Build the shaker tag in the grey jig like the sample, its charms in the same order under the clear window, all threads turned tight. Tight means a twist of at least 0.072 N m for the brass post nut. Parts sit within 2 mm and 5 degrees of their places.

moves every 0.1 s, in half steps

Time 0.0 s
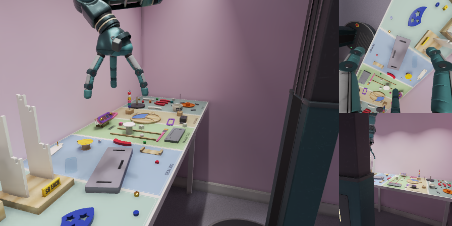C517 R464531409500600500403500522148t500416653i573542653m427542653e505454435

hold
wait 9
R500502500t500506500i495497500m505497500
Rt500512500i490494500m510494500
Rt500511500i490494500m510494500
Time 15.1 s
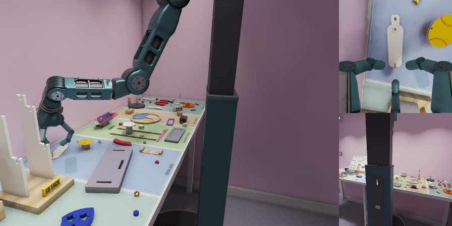C517 R394596446500600500587500450049t500467638i528516637m472516637e469535465

R500502500500498500500t500499502i499500500m501500500
R500516500t500501500i499499500m501499500
R498530502t500501497i501501500m499501500
R498538502
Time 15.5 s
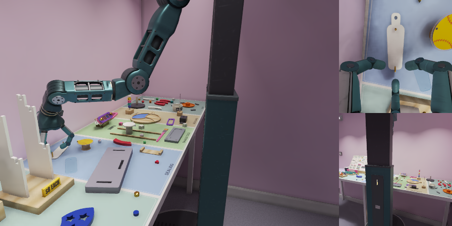C517 R394600446500600501587500451047t500468638i527516636m473516636e469535465

R498542500
R500532500
R500520500
hold
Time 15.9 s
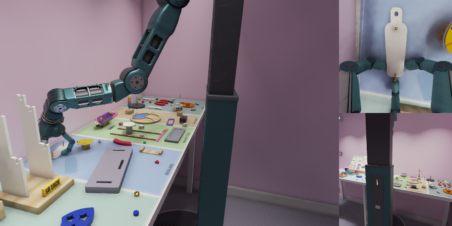C517 R394606446500600500587500451048t500468637i528516636m472516636e468534464

R500502500
R500500500
R500502500
hold
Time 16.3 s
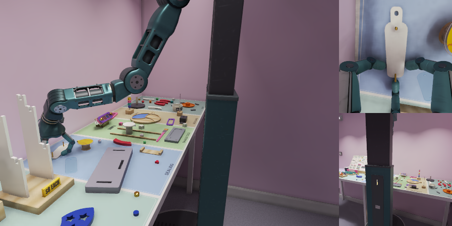C517 R394606446500600500587500451048t500468637i528516636m472516636e468534464

hold
Rt500502500i497499500m503499500
Rt500508500i493496500m507496500
Rt500505500i495497500m505497500
Rt500503498i496498498m504498498
Ri494497497m503498498
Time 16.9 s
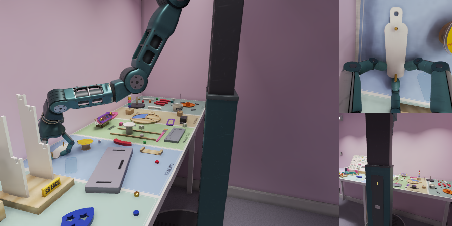C517 R394606446500600500587500451040t500471637i525515637m477513636e468534464

Rt500503497
Rt500504498m503498499
hold
hold
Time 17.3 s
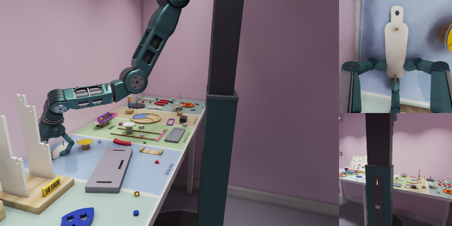C517 R394607446500600500587500451038t500471636i524514636m479512635e468534464

hold
hold
Rt500503499m501499500
Ri496498498m500499500
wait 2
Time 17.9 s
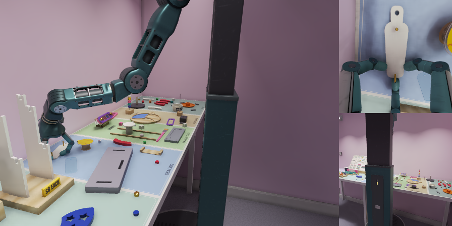C517 R394606446500600500587500451038t500471637i524514636m479512635e468534464

R500498500
R500494500
R500488500
R500482500
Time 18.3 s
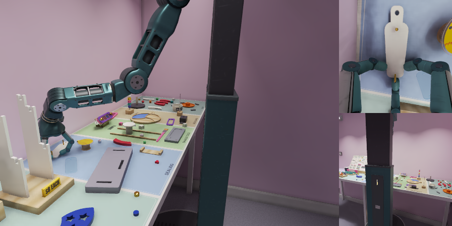C517 R394605446500600500587500451038t500471637i524514636m479512635e468534465

R500476500
R500472500
R500472500i496497498m500499500
R500476500i496497498m500499500
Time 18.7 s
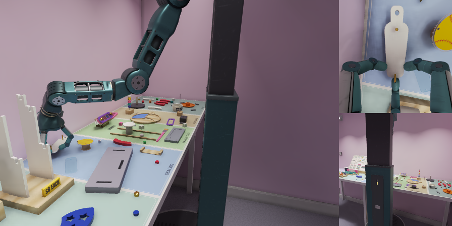C517 R394599446500600500587500451038t500471637i524514636m479512635e469535465

R500486500i496497498m501499500
Ri496497498
Ri496497498
Ri496497498m501499499
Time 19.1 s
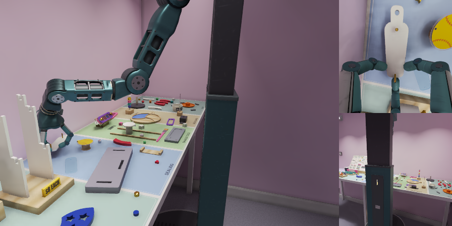C517 R394598446500600500587500451037t500471637i524514636m479512635e469535465

Ri496496498m501499499
R500490500i496496498m501499499e500492500
R500476500e500476500
R500460500e500462502
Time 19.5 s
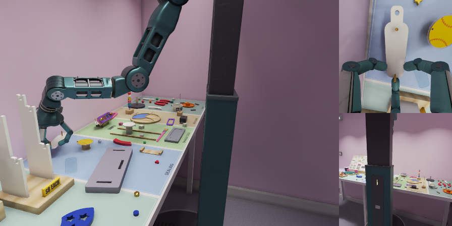C517 R394594446500600500587500451037t500471637i524514636m479512635e469533465

R502448500e502458502
R502448500e502458502
R500454500e500458500
R500462500i496496498m501498500e500458500
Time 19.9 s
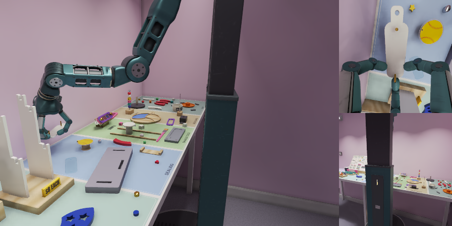C517 R394584446500600500587500451037t500471637i524514636m479512635e469524465

R500460500i496496498m501498500e500458500
R500464500i496496498m501498500e500458500
R500476500i496496498m501498499e498464500
Ri496496498m501498499
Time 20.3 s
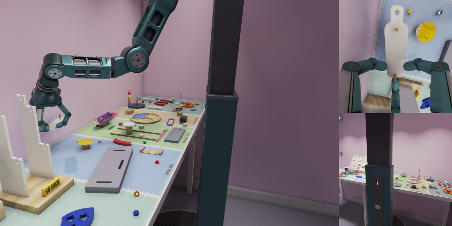C517 R394578446500600500587500451037t500471637i524514637m479512636e469515465

Ri496496498m501498499
Ri496496498m501498499
Ri496496498m500498499
Ri496496498m500498499
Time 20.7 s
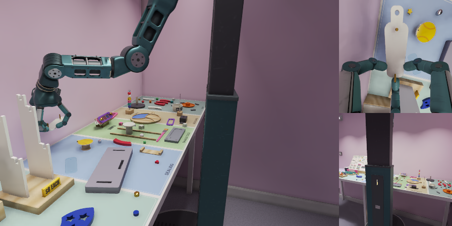C517 R394578446500600500587500451037t500471637i524514637m479512635e469515465

R505500510500506500500i496496498m500498499
R516500527500516500500i496496497m500498499
R531498552500530500500i496496497m500498499
R545498577500546500500i496496497m501498499
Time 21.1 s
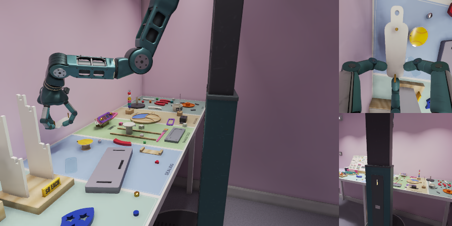C517 R399578453500600500578500437037t500471637i524514636m479512635e472517467

R558500596500558500500i496496498m501498500
R563500604500562500500t500504499i496496498m501498500
R565500606502564498500i496496497m501498499
R567500605502564498500i496496498m501498499
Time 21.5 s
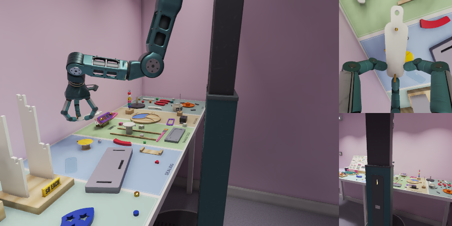C517 R413578475500600500542500409037t500471637i524514636m479512635e483521475

R567500605502564498500i496496497m501498499
R567500605502564498500i496496497m501498499
R569500605502564498500i496496497m501498499
R572500603502564498500i496496498m501498499
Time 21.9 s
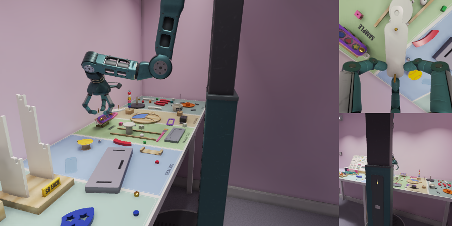C517 R428578497500600500495500400037t500471637i524514636m479512635e492523480

R574500601502564498500i496496498m501498499
R574500601502566498500i496496498m501498499
R576500599504566500500i496496498m501498499
R578500597504564498500i496496498m501498499
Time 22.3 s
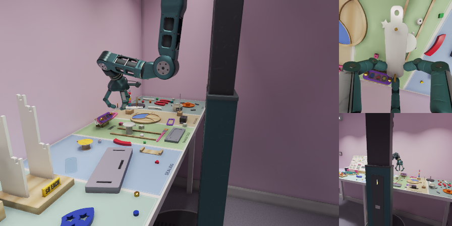C517 R445578518500600501449501414037t500471637i524514636m479512635e498523482

R582500593502564500500i496496498m501498499
R584500592504564502500t500504498i496496498m500498499
R593500582508564503500i496496498m500498499
R602500569512564505500i496496498m500498499
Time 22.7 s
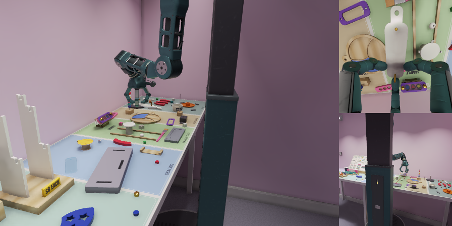C517 R464578536499600504415501447037t500471637i524514636m479512635e501523483

R609500547517564509500i496495498m500498500
R617500518521564509500i496495498m500498500
R617500485520564507500i496495498m500498500
R609500455516564507500i497495498m500498499
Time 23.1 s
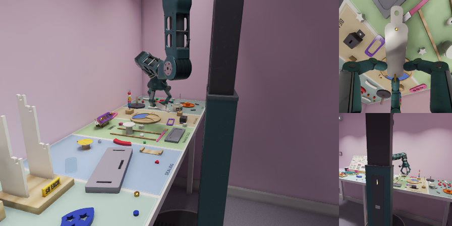C517 R489578537497598518400498492037t500471637i524514637m479512635e509523473

R600502434512564505500i497495498m500498499
R593508424508562503500i497495498m500498500
R583522427500560500500i497495498m500498500
R568542440490556501500i497495498m500498500
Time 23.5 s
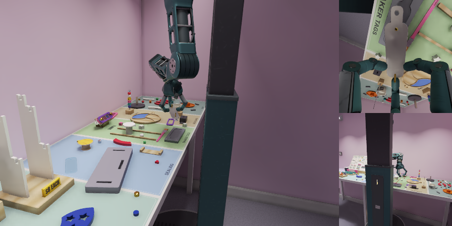C517 R508581522504598521407496537037t500471637i524514637m479512635e514519456

R549562461482550505500i497496498m500498500
R527578480478546507500i497496498m500498500
R512574493478540507500i497496498m500498499
R504556498484530505500i497496498m500498499
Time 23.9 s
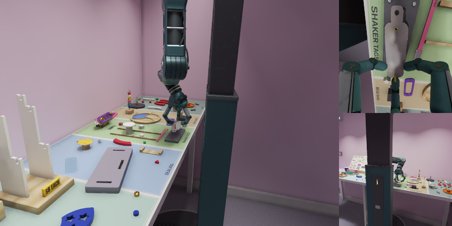C517 R513595517503600507422498563037t500471637i524514637m479512635e505521460

R502534500492520503500i497496498m500498499
R502516500i497496498m500498500
R500504500498502500500i497496498m500498500
Ri497496498m500498500
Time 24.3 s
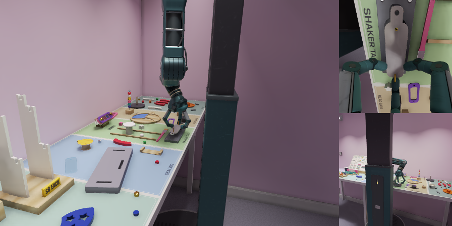C517 R513599517502600503428500570037t500471637i524514637m479512635e504522465

R500500500500500500500i497496498m500498500
Ri497496498m500498499
R500500500i497496498m500498499
Ri497496498m500498499
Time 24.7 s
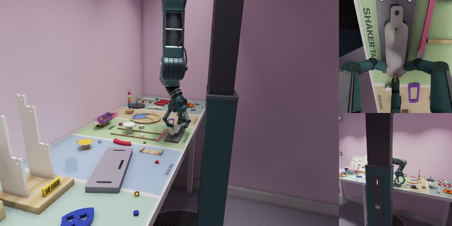C517 R514600517502600503428500570037t500471637i524514637m479512635e504522465

Ri497496498m500498500
Ri497496498m500498500
Ri497496498m500498500
R500504498i497496498m500498500
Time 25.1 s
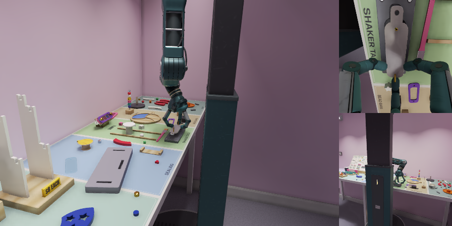C517 R513600517502600503428500570037t500471637i524514637m479512635e504522465

R503512492500502498500i497496498m500498500
R503518488502502496500i497496498m500498499
R500518494i497496498m500498499
R500512498i497496498m500498499
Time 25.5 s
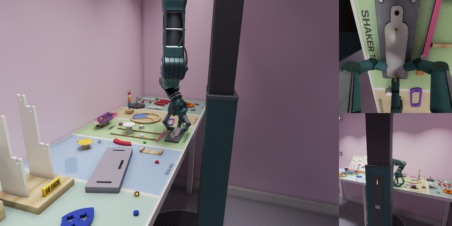C517 R514603515504600504429500570037t500471637i524514637m479512635e504522464

Ri497496498m500498500
R500502500i497496498m500498500
Ri497496498m500498500
R500502500i497496498m500498499
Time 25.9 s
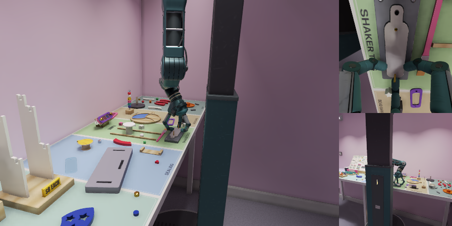C517 R514603515504600504429500570037t500471637i524514636m479512635e504522464

Ri497496498m500498499
Ri497496499m500498500
Ri497496499m500498500
Ri497496499m500498500
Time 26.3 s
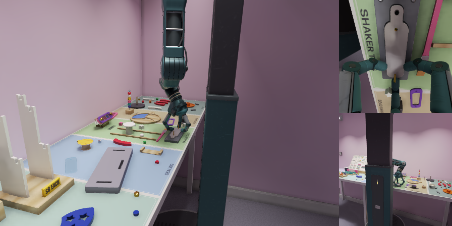C517 R514603515504600504429500570037t500471637i524514636m479512635e504522464

Rt500502499i498498500m500499500
Rt500501500i500499500
Rt500499500i501500500m499501500
Rt500498500i502501500m498501500
Rt500497500i502501500m497502500
Rt500497500i503502500
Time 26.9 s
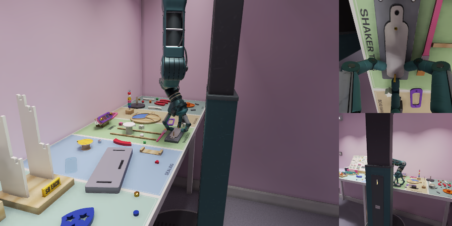C517 R514603515504600504429500570040t500470637i525515636m477513635e504522464

Rt500497500m498501500
hold
Rt500498501i502501501
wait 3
R500498500i502501502
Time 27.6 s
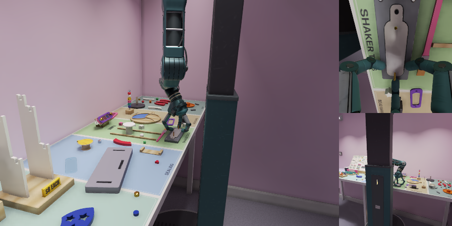C517 R514603515504600504429500570045t500467637i527516636m475514635e504522464

R500496500
R500490500
R500480500t500501500
R500472500t500501499i499499499m498501500
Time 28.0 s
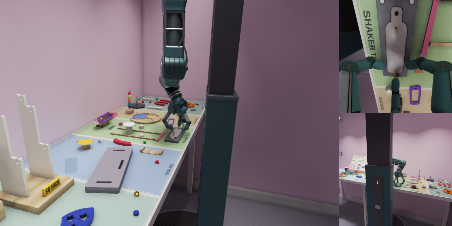C517 R514600515504600504429500570047t500467637i529517637m475514635e504522464

R500470500t500502499m498501501
R500474500m498501501
R500480500
R500488500
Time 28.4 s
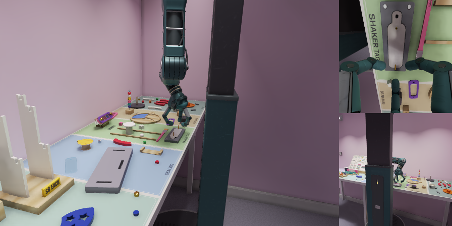C517 R514595515504600504429500570046t500468637i528516636m474515636e505521462

R500494500
R500496500
R500498500
hold
hold
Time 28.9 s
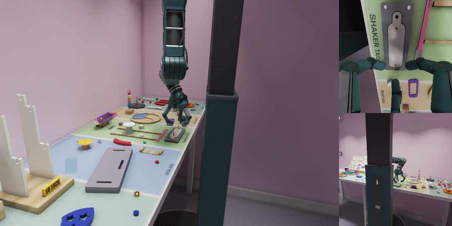C517 R514595515504600504429500570046t500468637i528516636m473515636e505521462

R498480504510488495500t500504500i496498500m504498500
R491462509521474491500t500509500i491495500
R480458525518464493500t500506500m504498500
R467466544512456495500t500504500i496498500m504498500
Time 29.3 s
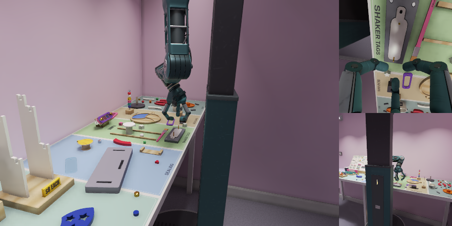C517 R512588518507599515418497558034t500475637i521512636m477513636e509520457

R452480561504450496500t500502500i497498500m504498500
R440494566496446498500t500502500m504498500
R423500545492442497500t500500499i498499499m502499499
R407502510492440497500t500504497i492495496m507496496
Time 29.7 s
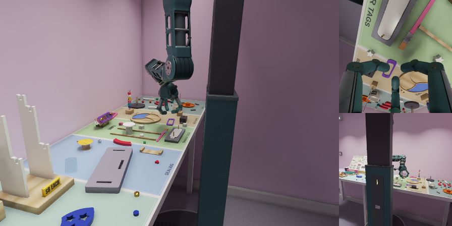C517 R499586530503599516402500522028t500477636i518511636m481511636e510522466

R397500473492434499500t500500499i498499499m501499499
R393500447494428500500t500504498i495497497m505497497
R394500431496426500500t500500502i504502502m498501502
R397500425496426502500
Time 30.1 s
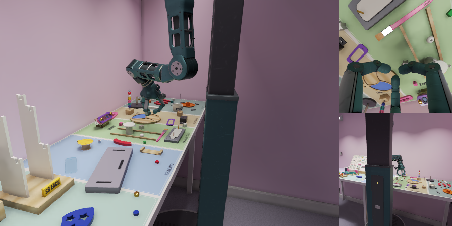C517 R476586522498599512405502470019t500480635i514508634m485509634e515522473

R399500425496426502500m497502503
R399502425496424500500
R396502427492424495500
R392500429491426489500
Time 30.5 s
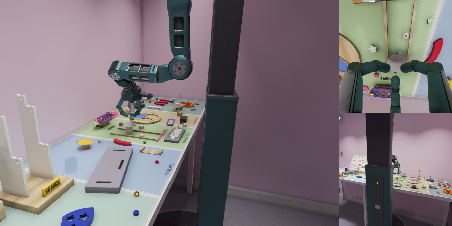C517 R454586506495600507435502424025t500479637i518510636m482510637e511523480

R390500431493426488500
R390500433495426490500
R390500437496424494500
R390498439496426498500
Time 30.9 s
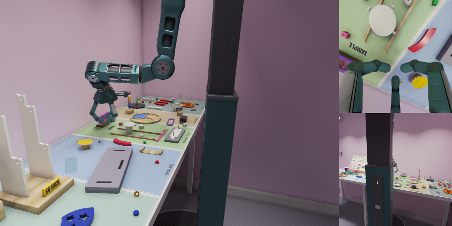C517 R430586492501600502485502401025t500479637i518510636m482510637e492523480

R393500443496428502500
R401504448498434504500
R422520459498442502500
R444536472498452502500
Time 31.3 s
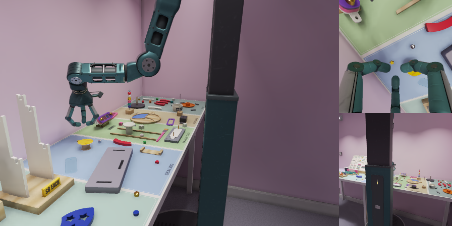C517 R410588481501600501534501406025t500479637i518510636m482510637e479520476

R469542486498466504500
R488536495498476504500
R498522500500488502500
R502508502500496502500
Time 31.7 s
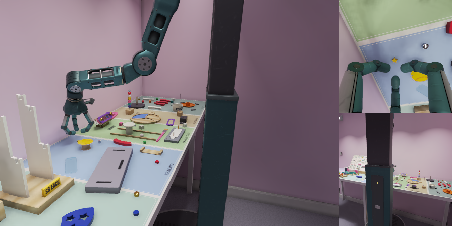C517 R405595479500600501552501415025t500479637i518510636m482510637e477519476

R500502500
hold
hold
hold
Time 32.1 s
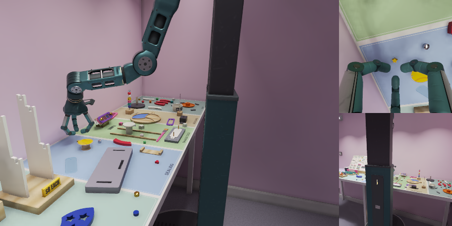C517 R405595479499600500552501415025t500479637i518510636m482510637e477519476

R502514506500500498500
R501530510
R499540510498502498500
R500540506
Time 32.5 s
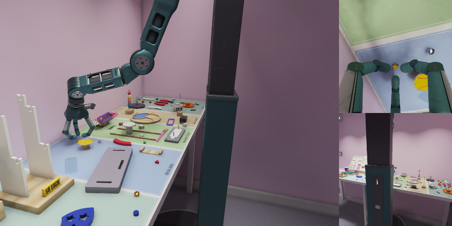C517 R405602481501600500552499414025t500479637i518510636m482510637e474518476

R500532502
R502520500
R500508500
R500502500
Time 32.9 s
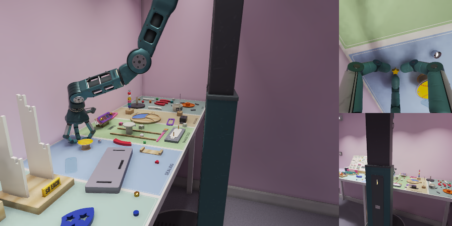C517 R405605481501600500552499414025t500479637i518510636m482510637e472517476

hold
R500502500
hold
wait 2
Rt500504500i498499500m503499500
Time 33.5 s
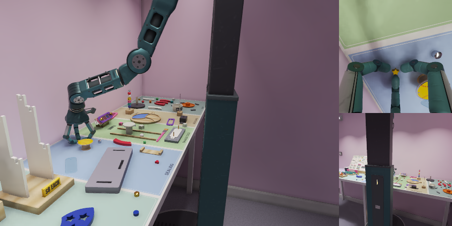C517 R405606481501600500552499414025t500479637i518510636m482510637e472517476

Rt500506500i496498500m505497500
hold
Rt500504500i496498500m505497500
Rt500503500i496498500
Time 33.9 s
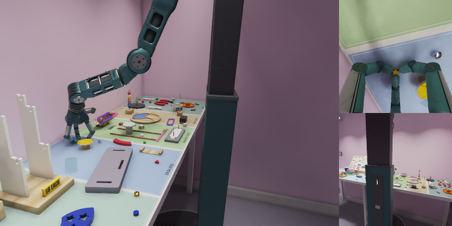C517 R405606481501600500552499414016t500485637i515509636m486508637e472517476

Rt500500499i499499500m502499499
Rt500502498i496498498m504498497
Rt500504497i495497496m506496495
Rt500503498i496498497m505497497
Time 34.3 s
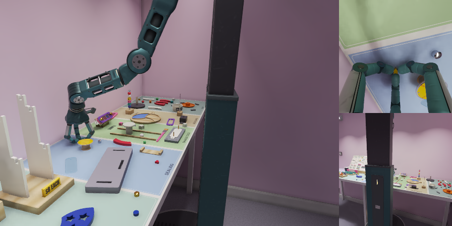C517 R405606481501600500552499414011t500487635i512507636m489507636e472517476

hold
hold
R500496500i495497497
R500492500m505497496
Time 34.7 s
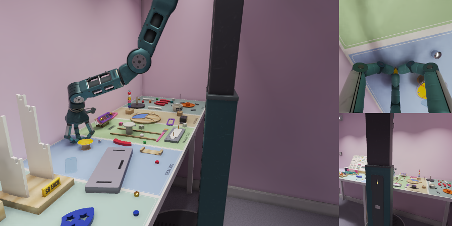C517 R405606481501600500552499414010t500487635i512507636m489507636e472517476

R500488500
R500484500m506497496
R500476500t500503499
R500472500i495497496
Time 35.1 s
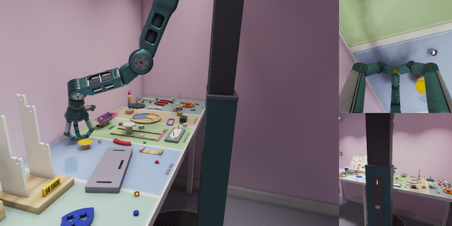C517 R405602481501600500552499414010t500487635i512507636m489507636e474518476

R500474500m506497495
R500478500t500503498
R500486500i494497496m507496495
hold
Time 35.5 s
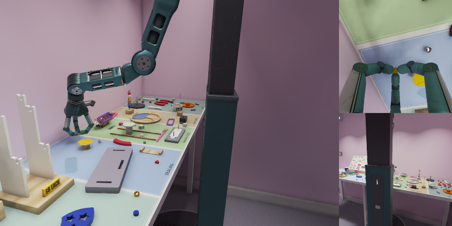C517 R405597481501600500552499414010t500487636i512507636m489507636e476519476

Rt500504498
hold
R502498500
R508492501
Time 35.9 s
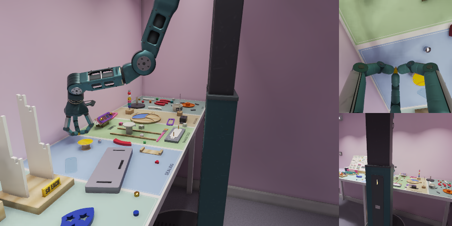C517 R405597481501600500552499414010t500487636i512507636m489507636e476519476

R518486499
R534474500
R546464501
R548462501
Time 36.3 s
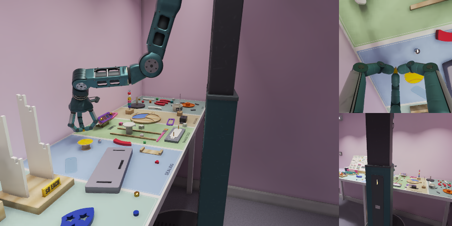C517 R412592481501600500552499414010t500487636i512507636m489507636e485521478

R542466501
R530476502
R518486501
R508494501
